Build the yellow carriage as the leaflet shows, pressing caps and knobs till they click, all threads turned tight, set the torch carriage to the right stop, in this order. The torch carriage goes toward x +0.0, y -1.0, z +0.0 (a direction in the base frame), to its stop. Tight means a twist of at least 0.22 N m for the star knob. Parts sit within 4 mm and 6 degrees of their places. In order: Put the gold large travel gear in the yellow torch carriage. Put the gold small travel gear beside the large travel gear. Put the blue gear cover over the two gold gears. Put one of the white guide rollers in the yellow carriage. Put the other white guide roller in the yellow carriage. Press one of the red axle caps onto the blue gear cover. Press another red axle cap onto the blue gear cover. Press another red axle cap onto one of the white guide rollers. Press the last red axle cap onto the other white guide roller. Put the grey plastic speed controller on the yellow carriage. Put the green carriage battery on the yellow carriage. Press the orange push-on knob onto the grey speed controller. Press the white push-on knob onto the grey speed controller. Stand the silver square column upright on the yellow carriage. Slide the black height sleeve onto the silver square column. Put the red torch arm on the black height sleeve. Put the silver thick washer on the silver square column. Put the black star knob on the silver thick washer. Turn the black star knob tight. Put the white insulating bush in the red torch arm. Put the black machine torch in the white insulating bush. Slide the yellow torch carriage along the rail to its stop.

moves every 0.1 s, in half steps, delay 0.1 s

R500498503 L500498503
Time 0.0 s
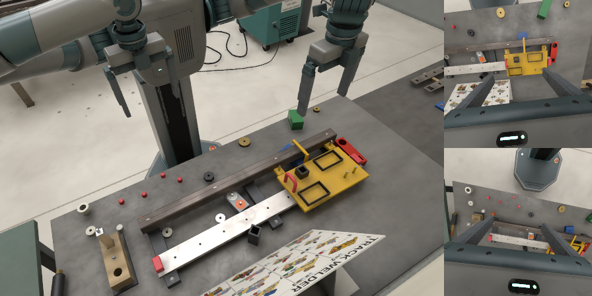C549 R444617392500600500586500551128e367565360 L555618387500600500586500551128e577563469

R500494503 L500494503
R500484503e502490499 L500484503e498490494
R500470503e502474499 L498470501e498474494
R500454503e502460499 L498454501e498458494
R498442504e502450499 L498440504e497450495
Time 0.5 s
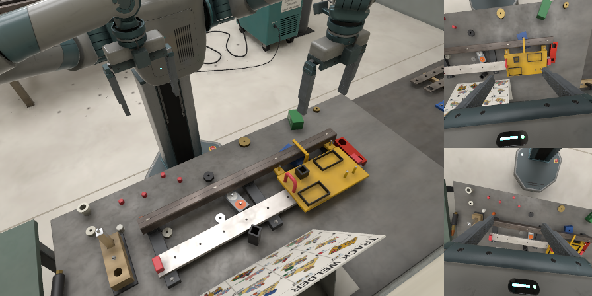C549 R444615392500600500586500551128e367563360 L556616387500600500586500551128e577561469

R498438501e502448499 L498438504e497448495
R498442501e502450499 L500440503e498448494
R500442503e503450498 L498442501e498448494
R500444503e503450498 L498444501e498448494
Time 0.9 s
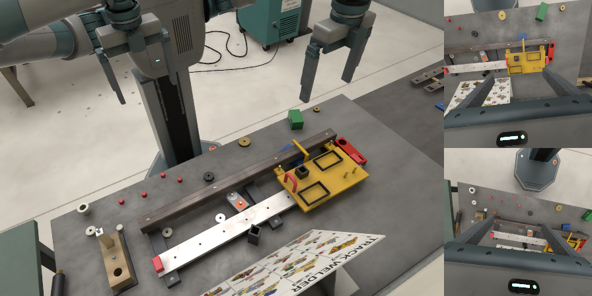C549 R444604392500600500586500551128e367551360 L555605387500600500586500551128e577550469

R500444503e503448498 L500446503e498450494
R500444503e502448499 L500444503e499450496
R500444503e502448499 L500444503e499448496
R500444503e502448499 L500444503e498448494
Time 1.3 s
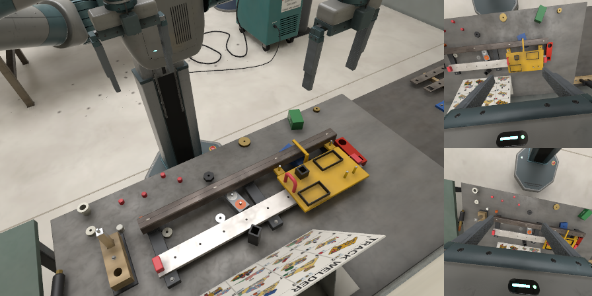C549 R444595392500600500586500551128e367542360 L555596387500600500586500551128e577540469

R500446503e503450498 L500446503e498450494
R500448503e503452498 L500446503e498450494
R500454503e502454496 L500452503e499454496
R500464503e502462496 L500464503e501460494
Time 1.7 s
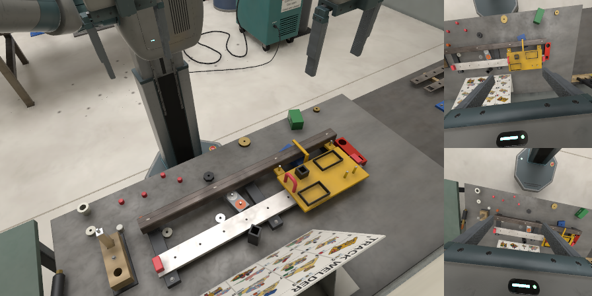C549 R444586392500600500586500551128e367533360 L556587387500600500586500551128e577531469

L498480504
hold
hold
R498496501
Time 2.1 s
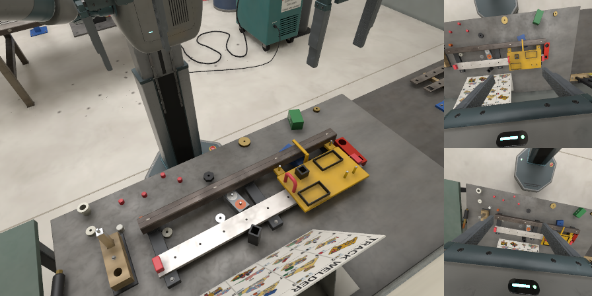C549 R444583392500600500586500551128e367530360 L555583387500600500586500551128e577528469

hold
hold
hold
B502503500
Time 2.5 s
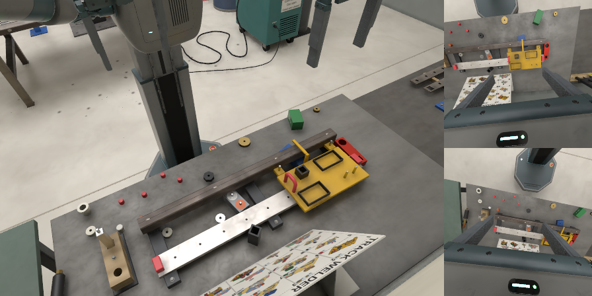C549 R444582392500600500586500551128e367530360 L555583387500600500586500551128e577528469

B506513500
B513526499
B519538499
L518504504 B523546500
